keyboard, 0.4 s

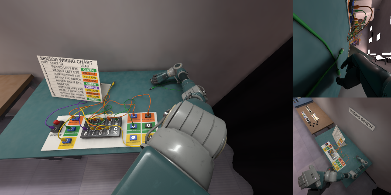R 63 620 614, -59 64 49, -68 -7 -73, 18, tips 15 24 125, 15 70 126, 6 44 74, -10 40 66, -22 39 59. Base. Head -53 55. Camera 641, 0 82 57, 100 0 0

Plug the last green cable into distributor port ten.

> a1 f8 s1 thumb 1 0 0
